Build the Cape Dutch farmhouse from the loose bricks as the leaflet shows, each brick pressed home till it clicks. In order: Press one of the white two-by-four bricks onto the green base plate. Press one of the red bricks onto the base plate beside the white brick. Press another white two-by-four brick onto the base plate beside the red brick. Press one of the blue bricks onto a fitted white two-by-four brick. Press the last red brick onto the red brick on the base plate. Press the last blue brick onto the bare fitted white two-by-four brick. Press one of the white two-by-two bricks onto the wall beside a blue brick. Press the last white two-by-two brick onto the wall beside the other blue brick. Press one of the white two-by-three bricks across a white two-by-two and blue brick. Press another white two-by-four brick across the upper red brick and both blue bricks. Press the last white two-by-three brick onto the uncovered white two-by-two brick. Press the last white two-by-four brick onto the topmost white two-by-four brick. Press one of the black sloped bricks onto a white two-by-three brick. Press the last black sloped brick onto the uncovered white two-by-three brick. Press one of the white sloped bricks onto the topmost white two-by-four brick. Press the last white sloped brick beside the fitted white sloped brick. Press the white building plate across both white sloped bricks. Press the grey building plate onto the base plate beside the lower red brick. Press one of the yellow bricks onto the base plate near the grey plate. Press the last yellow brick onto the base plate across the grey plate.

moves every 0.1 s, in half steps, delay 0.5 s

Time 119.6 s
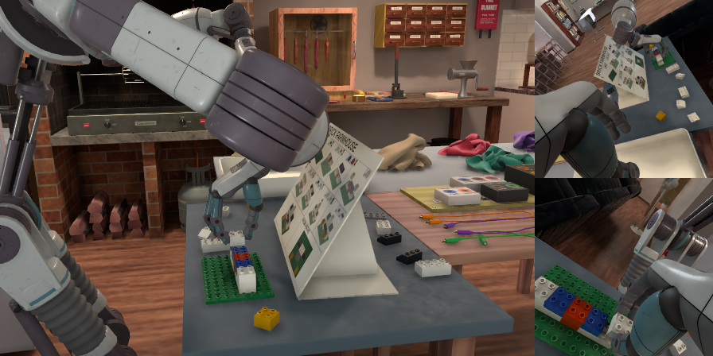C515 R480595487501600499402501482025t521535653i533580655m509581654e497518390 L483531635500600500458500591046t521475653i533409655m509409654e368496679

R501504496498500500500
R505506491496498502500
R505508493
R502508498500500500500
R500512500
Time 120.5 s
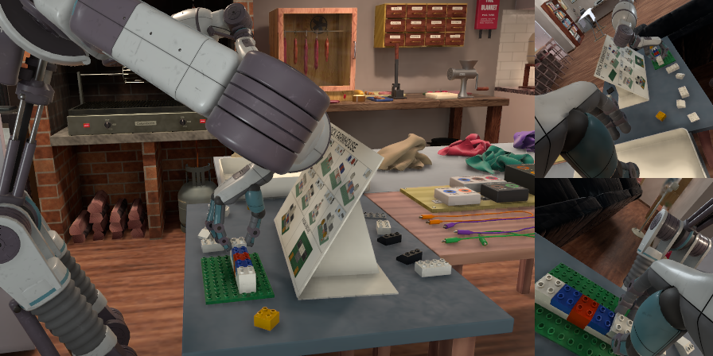C515 R481598486500600498402500481025t521535653i533580655m509581654e498519390 L483531635500600500458500591046t521475653i533409655m509409654e368496679

hold
R500516498
hold
Rt502522494i499489497m499490496
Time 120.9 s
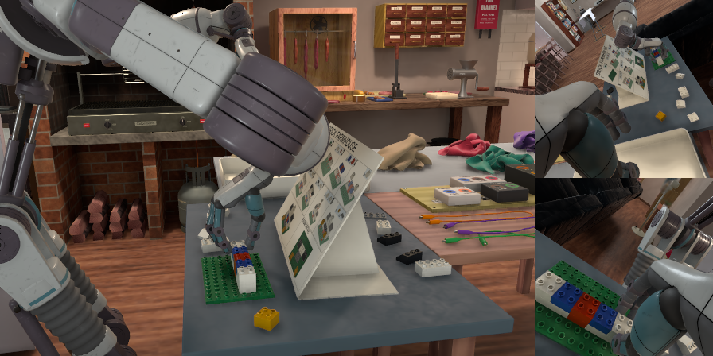C515 R481600486500600498402500482025t521534653i533580655m509580654e497520390 L483531635500600500458500591046t521475653i533409655m509409654e368496679

R500508500t501507498i500496499m500496499
R500502500t500499500i500501500m500501500
R502502500
R502502500i500501500m500501500
R500500500t500499500i500501500m500501500
R500498500t500498500i500503500m500503500
R500494500t500494500i500508500m500508500
R500488502t500490500i500510500m500510500
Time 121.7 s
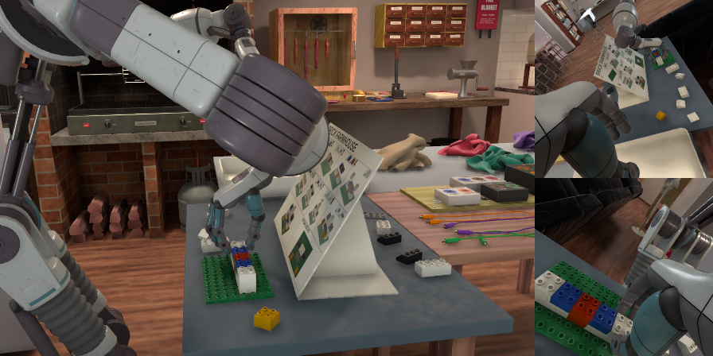C515 R481600486501600498402500482028t522532653i534580655m509580654e497520390 L483531635500600500458500591046t521475653i533409655m509409654e368496679

R497478508t500489500i500511500m500511500
R493470523t500493500
R484474548i500504500m500504500
R475486574
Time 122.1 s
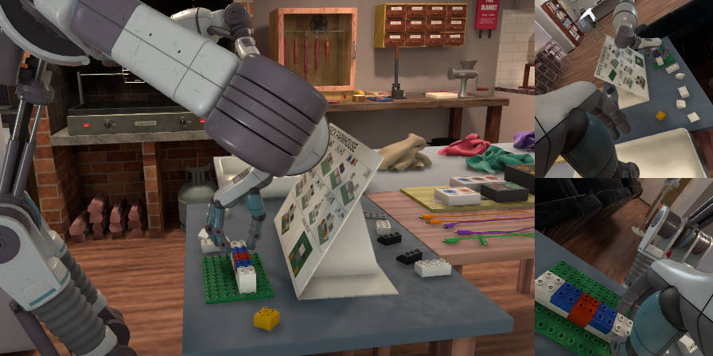C515 R481600486500600498402500482031t521531653i534582655m509582654e497520390 L483531635500600500458500591046t521475653i533409655m509409654e368496679

R469496593500502502500e536544580
R469502603
R467504605502502500500
R465506603502502500500
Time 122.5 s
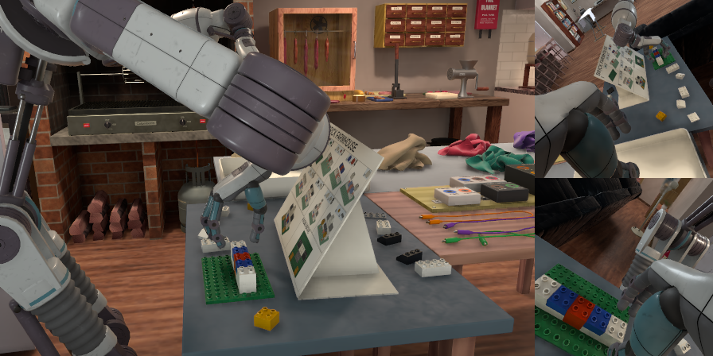C515 R480596488501600498402500482054t521520653i534595655m509595654e498520391 L483531635500600500458500591046t521475653i533409655m509409654e368496679

R464506601
R465506603502502502500
R465506603e513536601
R466506601504504499500e511530599
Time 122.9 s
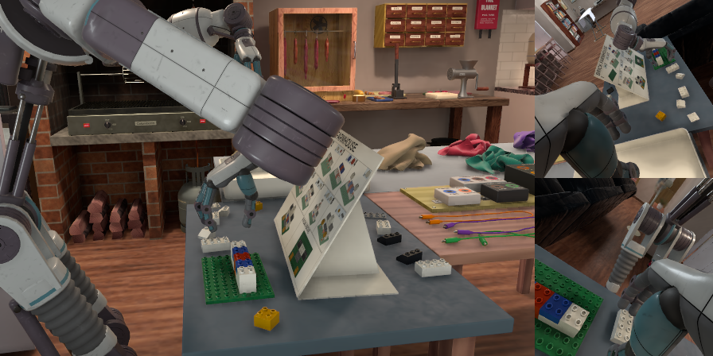C515 R475594505500600498401500483056t521519653i534596655m509596654e505528407 L483531635500600500458500591046t521475653i533409655m509409654e368496679

R469506593e505526590
R472510580
R481514559
R486520536
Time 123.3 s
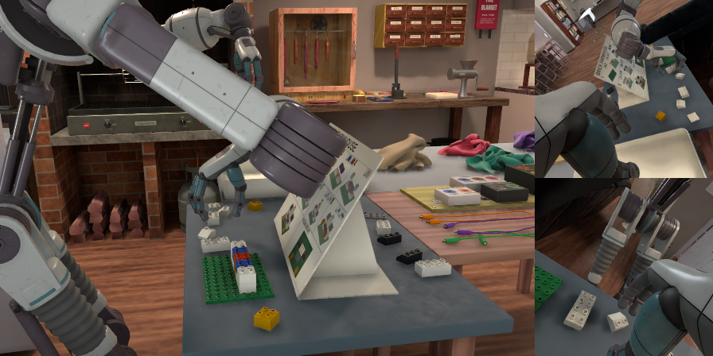C515 R468595524500600498401500484056t521519653i534596655m509596654e509539428 L483531635500600500458500591046t521475653i533409655m509409654e368496679

R494514517
hold
hold
hold
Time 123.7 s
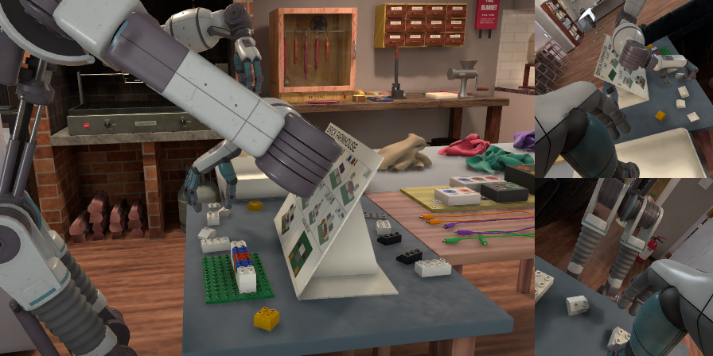C515 R461597546500600499401500486056t521519653i534596655m509596654e511545448 L483531635500600500458500591046t521475653i533409655m509409654e368496679

hold
R504520501500502500500t500503500i500498500m500499500
R510536501t500506500i500494500m500495500
R508538499t500510500i500491500m500492500
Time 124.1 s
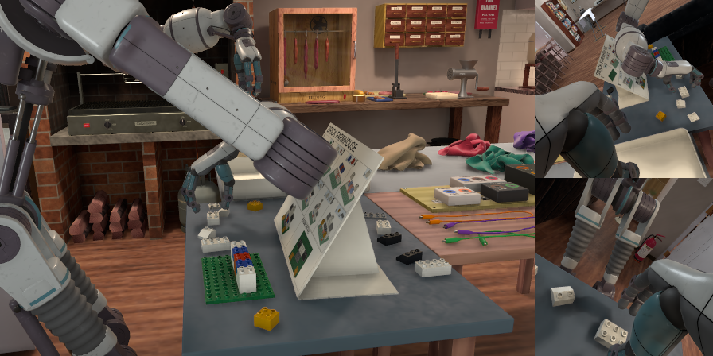C515 R460599551500600499401500486056t521519653i534596655m509596654e510547453 L483531635500600500458500591046t521475653i533409655m509409654e368496679

R504524499t500511500i500489500m500490500
R500512500t500510500i500489500m500489500
Rt500509500i500489500m500489500
Rt500509500i500494500m500490500
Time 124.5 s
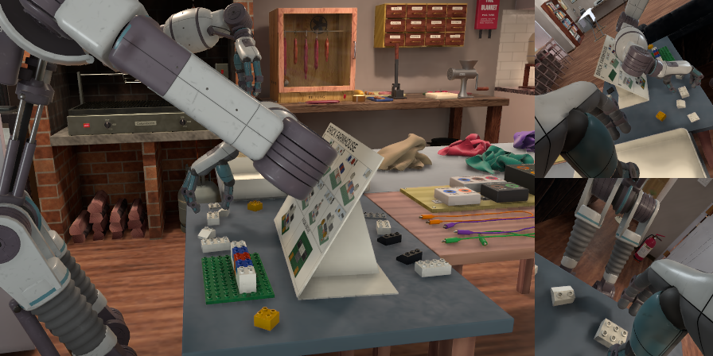C515 R460600552500600500401500486055t521520653i534596655m509596654e509547453 L483531635500600500458500591046t521475653i533409655m509409654e368496679

R500500500t500503499i500497499m500499499
Rt501514496i499493497m499495497
Rt503525492i498488496m499490495
Rt503528491i498486496m499488495
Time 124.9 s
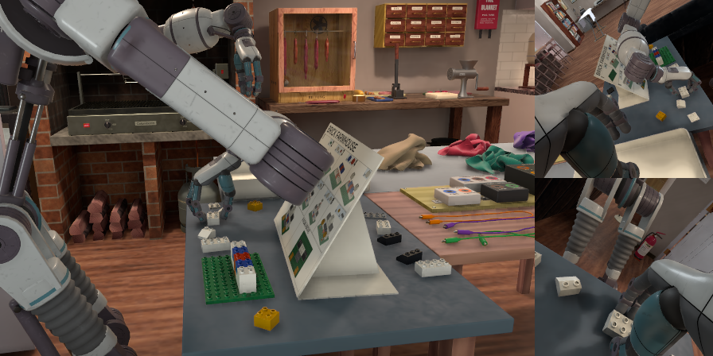C515 R461606551500600500401500487032t521532653i534584655m509585654e508549452 L484531635500600500458500591046t521475653i533409655m509409654e368496679

Rt503529491i498484496m499486495
R500496500t503528491i498484495
R500480498
R503460492
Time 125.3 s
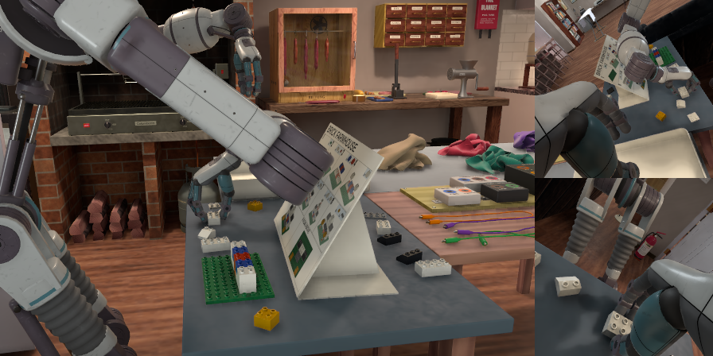C515 R461606551500600500401500486028t521533653i534580655m509581654e508549452 L483531635500600500458500591046t521475653i533409655m509409654e368496679

R510446468
R519444441
R526456416
R532468399e503456399
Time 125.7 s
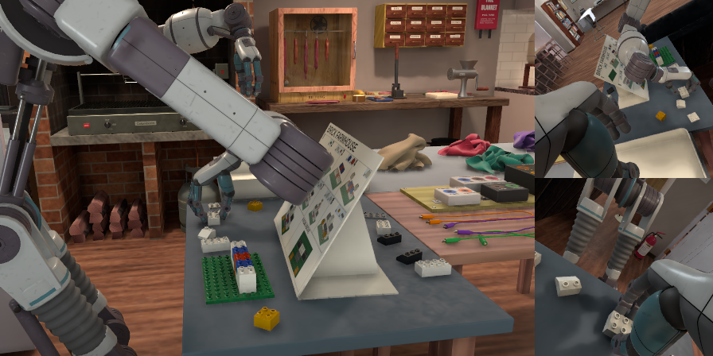C515 R461606551500600500401500486025t521534653i534580655m509581654e508549452 L483531635500600500458500591046t521475653i533409655m509409654e368496679

R533480393e496452390
R535484391498498500500
R533484391
R533484393
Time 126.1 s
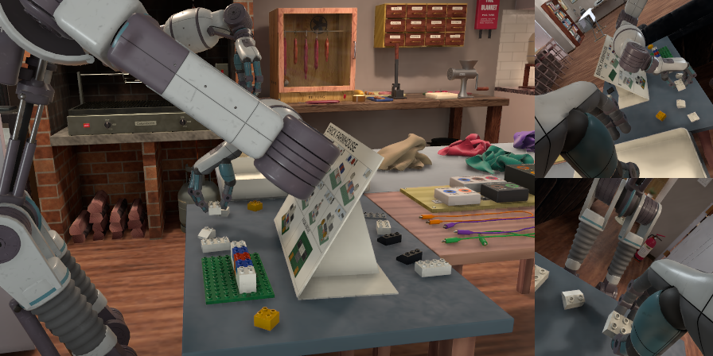C515 R463596545501600500401501486025t521534653i534579655m508580654e510544446 L483531635500600500458500591046t521475653i533409655m509409654e368496679

R535484393
R533486393
R532490399498498500500
R527496410e468444421
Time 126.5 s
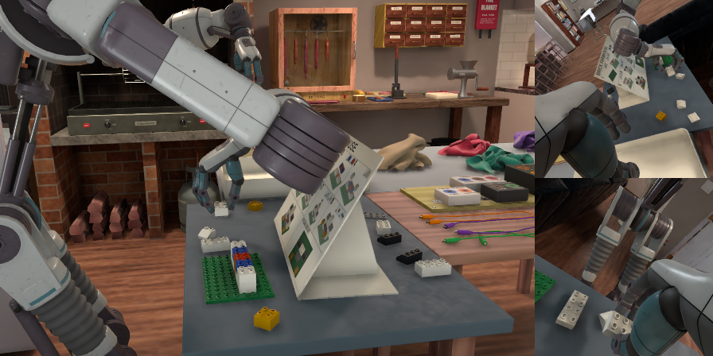C515 R468591527501600501401501486025t521534653i534579655m508580654e510535424 L484531635500600500458500591046t521475653i533409655m509409654e368496679

R523506427
R519516443
R512526466
R506528485
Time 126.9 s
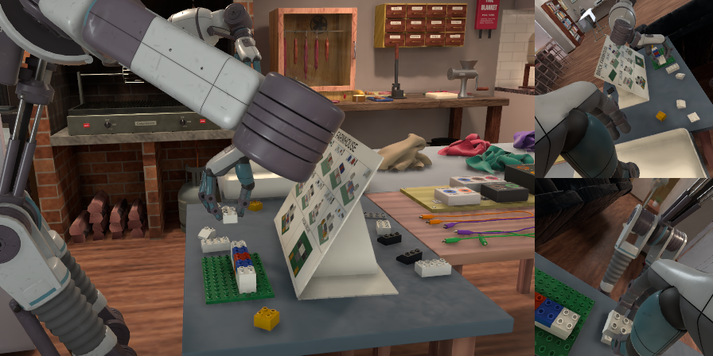C515 R476587502500600500401500486025t521534653i534579655m508580654e503524401 L483531635500600500458500591046t521475653i533409655m509409654e368496679

R501520496
hold
hold
hold
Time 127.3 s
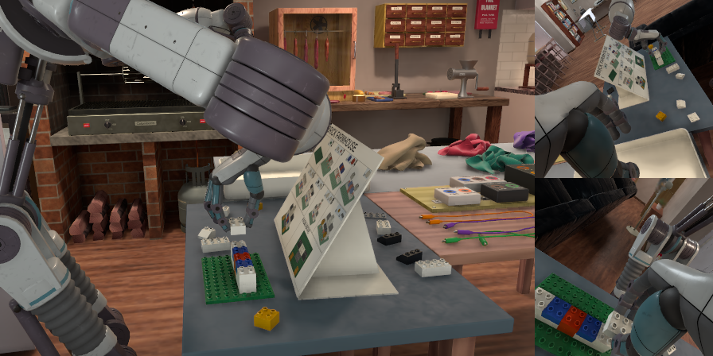C515 R481588486500600500401500485025t521534653i534579655m508580654e497515387 L483531635500600500458500591046t521475653i533409655m509409654e368496679

hold
R498504500
R498506500
R498508500500500498500
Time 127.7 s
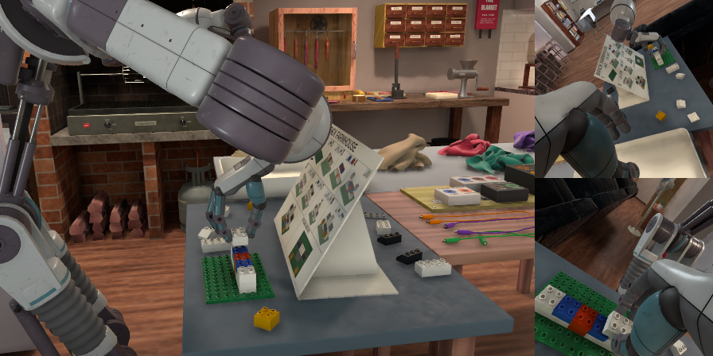C515 R482592484500600499401500485025t521534653i534579655m508580654e495515386 L484531635500600500458500591046t521475653i533409655m509409654e368496679

R500508500
R500512500
R500514500
R500520500
R500528498
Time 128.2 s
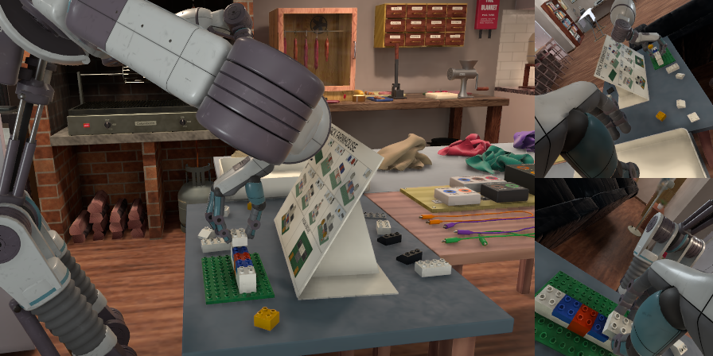C515 R481593484500600499401500485025t521534653i534579655m508580654e495515386 L483531635500600500458500591046t521475653i533409655m509409654e368496679

R500524498
hold
R502524500
hold
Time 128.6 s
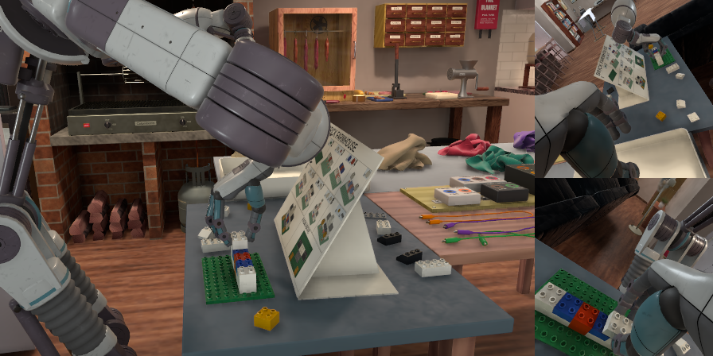C515 R481594484501600499401501485025t521534653i534579655m508580654e495516387 L483531635500600500458500591046t521475653i533409655m509409654e368496679

R502522500t502522494i498489497m500491497
R500512500t501507498i499496499m500497499
R500502500t500499500i500501500m499500500
Rm500501500
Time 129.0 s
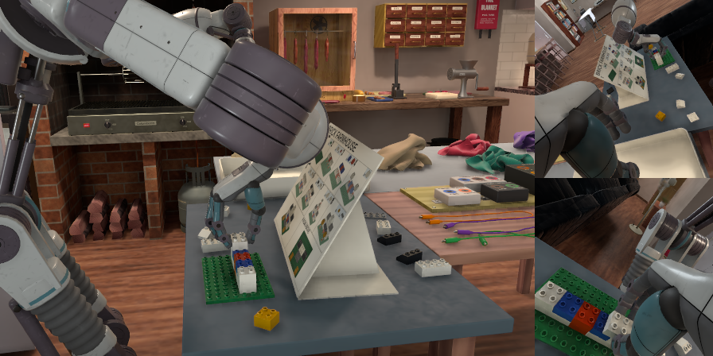C515 R481595484501600499401501485025t521533653i534578654m508579653e495516387 L483531635500600500458500591046t521475653i533409655m509409654e368496679

R502502500i500501500m500501500
Rt501500500i500501500m500501500
R500498500t500498500i500503500m500503500
R500494502t500494500i500509500m500508500
R502486500t500490500i500512500m501511501
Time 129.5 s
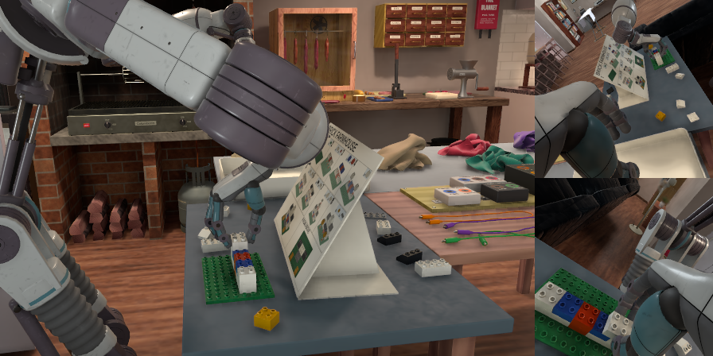C515 R481595483501600499401501485028t521531653i533579654m508580653e495517386 L483531635500600500458500591046t521475653i533409655m509409654e368496679

R500470500t501490500i500513500m501512501
R497456504t501494500i500508500
R487444522
R476446537500504502500e521498522
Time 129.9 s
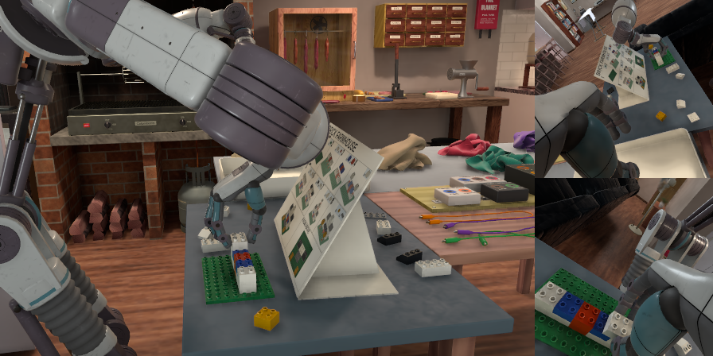C515 R481595483501600499401501485030t521530653i534581654m508581654e495517386 L483531635500600500458500591046t521475653i533409655m509409654e368496679

R475468543500522502500e514500514
R478496537500542502500
R481510529500554502500
R485514524500558500500
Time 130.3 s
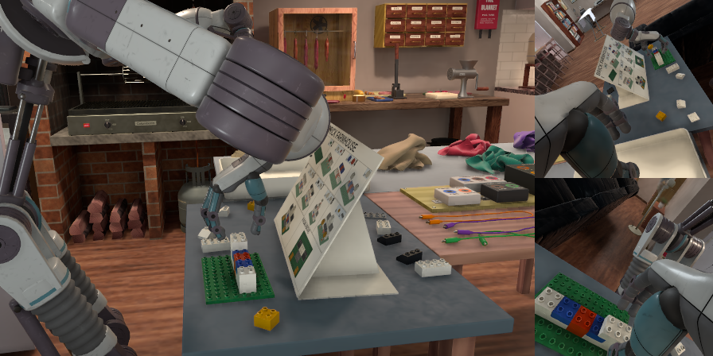C515 R481589484501600499401501485054t521520653i534595654m509595654e495515386 L484531635500600500458500591046t521475653i533409655m509409654e368496679

R485516522502560500500
R487516522502560500500
R487518522502560502500
R487520522504560501500
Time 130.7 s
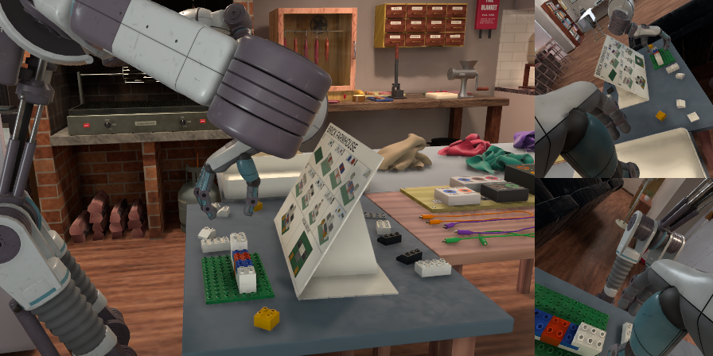C515 R476583492501600499400501500056t521519653i534596654m509596654e498515388 L483531635500600500458500591046t521475653i533409655m509409654e368496679

R486520520504560499500
R486520520502560500500
R486522520502560500500
R488522518502560500500e475488477
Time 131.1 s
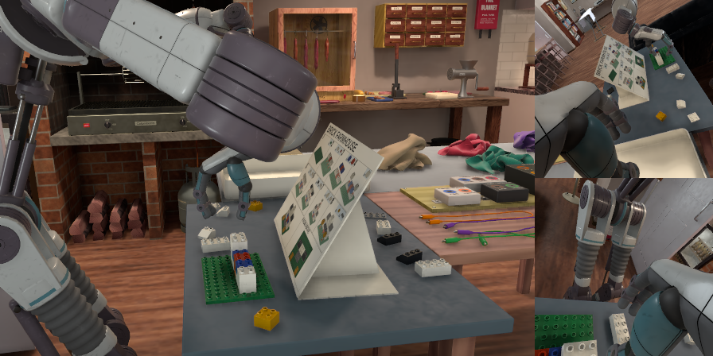C515 R473585497500600498408501540056t522519653i534596654m509596654e492513382 L483531635500600500458500591046t521475653i533409655m509409654e368496679

R488524516504560499500
R490528515504554499500
R491538509502536500500
R495540507
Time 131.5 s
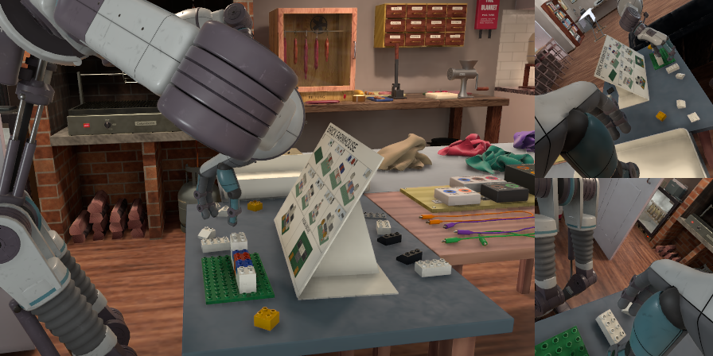C515 R470589501500600499433501574056t522519653i534596654m509596654e486512376 L483531635500600500458500591046t521475653i533409655m509409654e368496679

R499528504
R498512502
hold
hold
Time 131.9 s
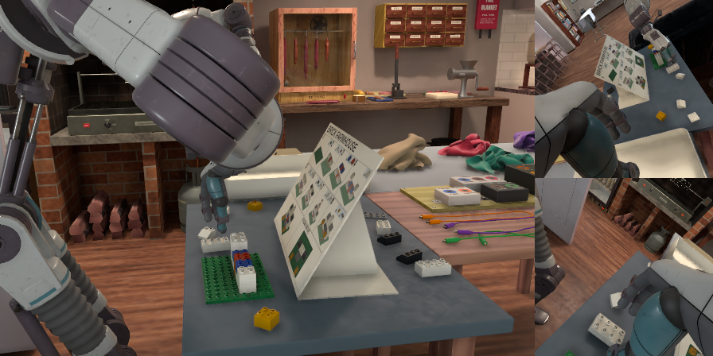C515 R468594505499600499469500595056t522519653i534596654m509596654e482511372 L483531635500600500458500591046t521475653i533409655m509409654e368496679

hold
R498518502t500504500i500497500m500497500
R496532502t500508500i500493500m500493500
R494534503t500511500i500490500m500490500
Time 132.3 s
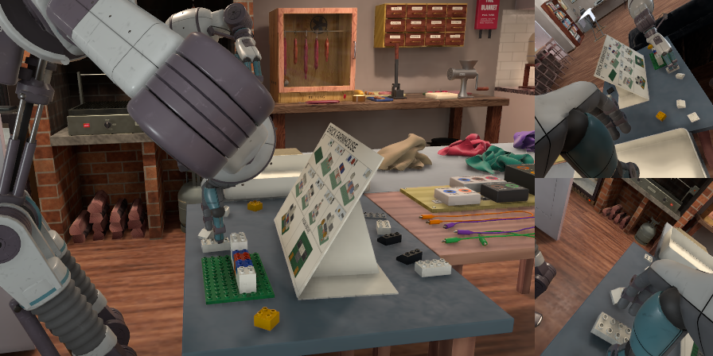C515 R467599506499600500475500597056t522519653i534596654m509596654e481515373 L484531635500600500458500591046t521475653i533409655m509409654e368496679

R498524500t500511500i500489500m500489500
R500514500500500498500t500510500i500489500m500489500
Rt500509500i500489500m500489500
Rt500501500i500499500m500498500
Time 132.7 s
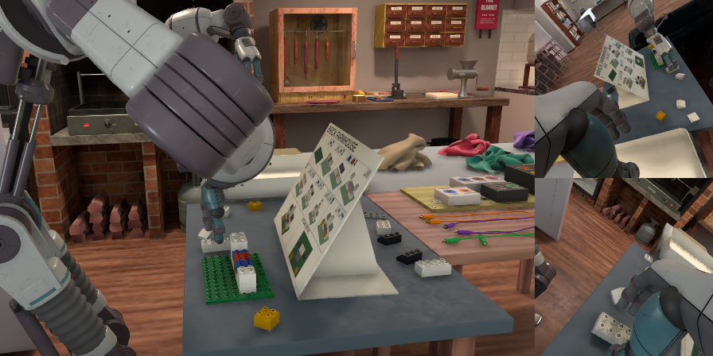C515 R467601506500600500475500597055t522520653i534596654m509595654e480516373 L483531635500600500458500591046t521475653i533409655m509409654e368496679

Rt501508498i499497499m499497498
Rt502520494i498493497m499492496
Rt503528491i498487496m499487494
hold
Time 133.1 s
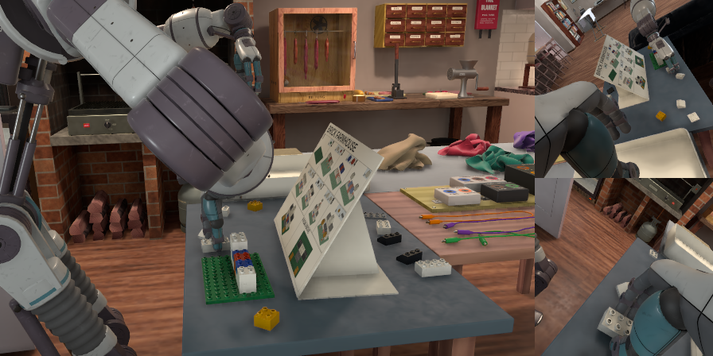C515 R467606507500600500475500597030t522533653i534583654m509583655e480519374 L483531635500600500458500591046t521475653i533409655m509409654e368496679

Rt502527491i499485495m499485494
R500496500i499485496
R502480500500492500500
R506460499500484500500
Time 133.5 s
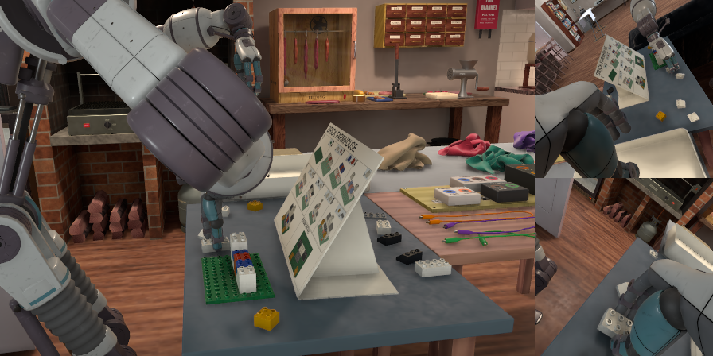C515 R467606507500600500475500597027t522534653i533581655m509581654e480519374 L483531635500600500458500591046t521475653i533409655m509409654e368496679

R517444494500466500500
R526440483500450502500
R530442466500442502500t502525492i498486496m500486495
R528448450498442502500m500484494
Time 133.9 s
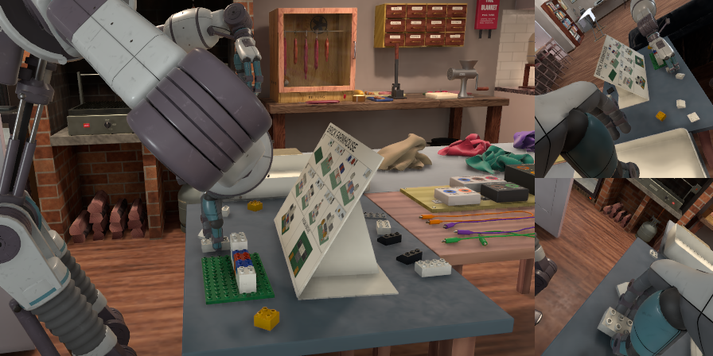C515 R467606507500600500475500597025t522535653i534581654m509580654e480519374 L483531635500600500458500591046t521475653i533409655m509409654e368496679

R523452441498440502500
R520456437498440502500
R522460435498440500500t501519494
R524464432498440500500t501518494i498490496m499485493
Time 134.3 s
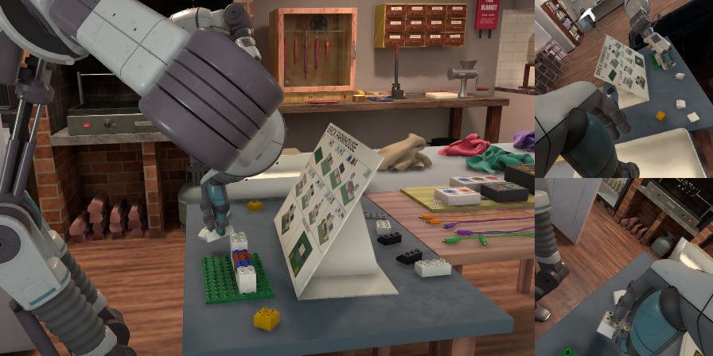C515 R470596505501600500454500589015t522541651i534576654m508579654e484513375 L483531635500600500458500591046t521475653i533409655m509409654e368496679

R525472430496440501500t501516495i498491497m499486494
R527482430496440502500i498492497m499487494
R530504432496440501500t500515495
R528528438496442501500
